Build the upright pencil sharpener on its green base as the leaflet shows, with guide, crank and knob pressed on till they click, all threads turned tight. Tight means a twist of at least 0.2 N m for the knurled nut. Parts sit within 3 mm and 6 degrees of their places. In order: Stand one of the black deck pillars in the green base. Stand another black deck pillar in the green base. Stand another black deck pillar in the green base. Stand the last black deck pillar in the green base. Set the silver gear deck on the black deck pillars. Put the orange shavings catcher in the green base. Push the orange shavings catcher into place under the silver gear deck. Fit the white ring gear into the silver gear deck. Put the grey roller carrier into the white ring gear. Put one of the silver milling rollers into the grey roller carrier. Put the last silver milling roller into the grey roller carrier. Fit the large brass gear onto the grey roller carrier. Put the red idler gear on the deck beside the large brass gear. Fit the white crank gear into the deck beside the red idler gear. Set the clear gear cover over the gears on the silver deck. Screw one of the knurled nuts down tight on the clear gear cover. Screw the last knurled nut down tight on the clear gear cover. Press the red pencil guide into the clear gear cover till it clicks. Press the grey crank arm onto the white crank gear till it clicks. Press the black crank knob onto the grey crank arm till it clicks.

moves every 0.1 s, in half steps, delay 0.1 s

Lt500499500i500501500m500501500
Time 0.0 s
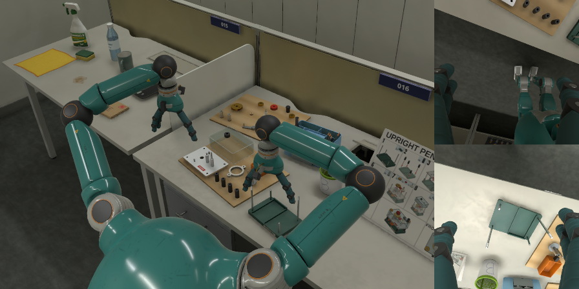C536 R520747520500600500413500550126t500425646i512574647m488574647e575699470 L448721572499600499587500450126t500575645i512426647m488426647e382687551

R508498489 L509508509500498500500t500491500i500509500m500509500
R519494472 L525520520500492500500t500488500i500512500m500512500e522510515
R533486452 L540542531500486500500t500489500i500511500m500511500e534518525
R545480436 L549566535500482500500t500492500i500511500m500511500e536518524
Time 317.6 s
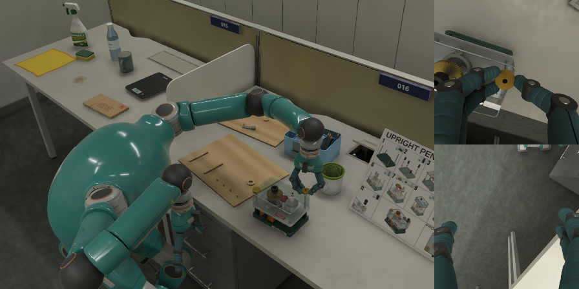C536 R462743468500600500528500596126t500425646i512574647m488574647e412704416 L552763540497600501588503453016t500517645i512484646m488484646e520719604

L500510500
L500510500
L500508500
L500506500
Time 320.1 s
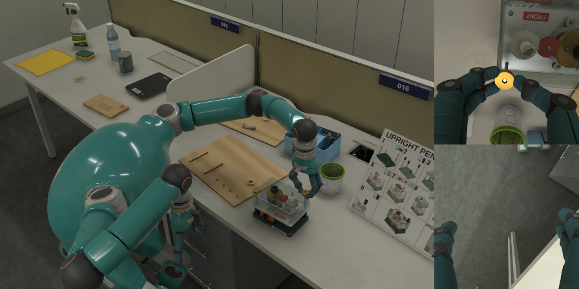C536 R462743468500600500528500596126t500425646i512574647m488574647e412704416 L551765541502600497431504572015t500516645i512484646m488484646e520722610

L502502499502518499500
L502502499500504500500
hold
hold
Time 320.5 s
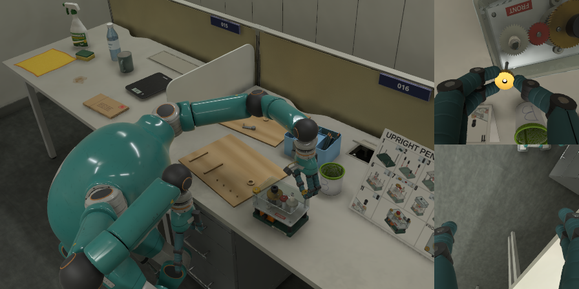C536 R462743468500600500528500596126t500425646i512574647m488574647e412704416 L551765541502600497450503587015t500516645i512484646m488484646e520723609

Lt500490496i500509497m500508497
Lt500497499i500503499m500503499
Lt500501500i500499500m500499500
Lt500502500i500498500m500498500
Lt500503500i500497500m500497500
Lt500504500i500496500m500496500
Lt500506500i500494500m500494500
Lt500504500i500496500
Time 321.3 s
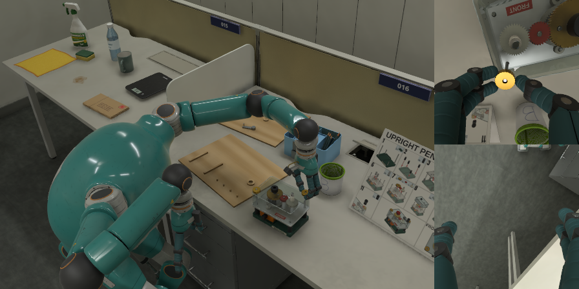C536 R462743468500600500528500596126t500425646i512574647m488574647e412704416 L552765541502600497450503587022t500520645i512481647m488481646e520723609

Lm500497500
Lt500501500
L500500500500494500500
L498498501500462500500
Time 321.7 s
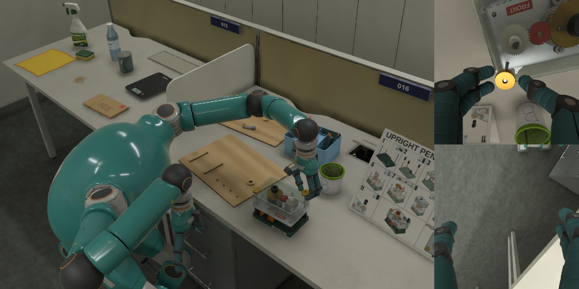C536 R462743468500600500528500596126t500425646i512574647m488574647e412704416 L552765541502600497450503587031t500524645i512477647m488476646e520723609

L498498501500428500500
L498500499500404500500
L497500497499390502500
L498500499499384502500e499488496
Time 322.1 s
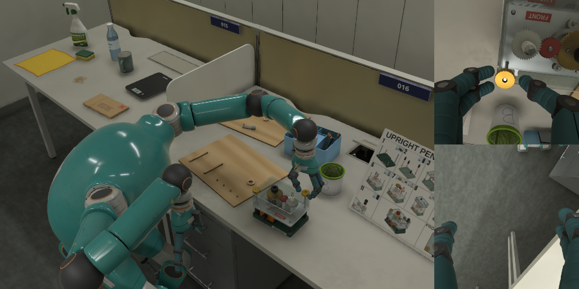C536 R462743468500600500528500596126t500425646i512574647m488574647e412704416 L551765541503600498416503555031t500525645i512477647m488476646e520722609

L499498498500382500500
L501498498500384500500
L499500498499384502500
L499500498499382502500
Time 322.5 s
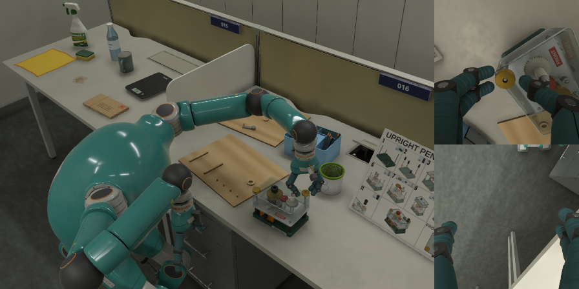C536 R462743468500600500528500596126t500425646i512574647m488574647e412704416 L551765541503600501402503482031t500525645i512477647m488476646e520720607

L501500496500382500500
L501498498500384500500
L502498499500382500500
L502498499501382502500
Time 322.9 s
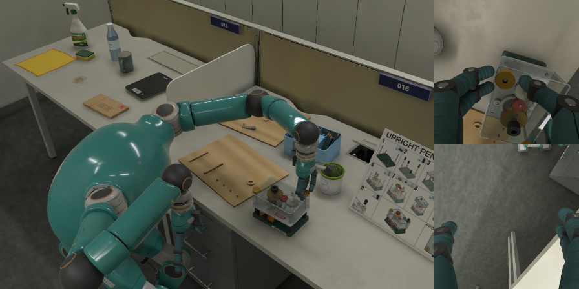C536 R462743468500600500528500596126t500425646i512574647m488574647e412704416 L551765540501600503460503408031t500524645i512477647m488476646e520720605

L502500499501384502500
L504500499500384500500
L504500501500384500500
L502498501498394501500e500492506
